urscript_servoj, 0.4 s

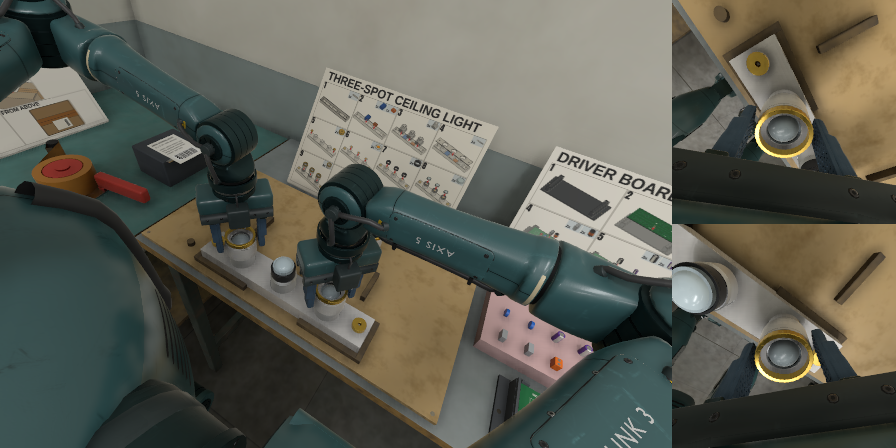R joints 92 35 -98 122 -92 84 -143, 353 -96 79, 0 0 -100, 76 -65 0, 60. L joints 101 33 -107 121 -87 76 -45, 355 94 80, 0 0 -100, 76 -66 0, 61. Torso joints 306. Base. Camera 87 -194 512, 66 28 -70, 49 -86 13
servoj([1.6138, 0.6193, -1.7037, 2.1282, -1.6017, 1.4590, -2.4925]) # right
rq_move(115) # right
servoj([1.7669, 0.5822, -1.8643, 2.1153, -1.5222, 1.3302, -0.7824]) # left
rq_move(114) # left
set_torso([0.306])
set_base([0.000, 0.000, 0.0000])

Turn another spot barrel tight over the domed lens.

servoj([1.6025, 0.6213, -1.6913, 2.1283, -1.6065, 1.4680, -2.5653]) # right
rq_move(136) # right
servoj([1.7526, 0.5850, -1.8482, 2.1146, -1.5284, 1.3441, -0.7076]) # left
rq_move(137) # left
set_base([0.000, 0.000, -0.0001])
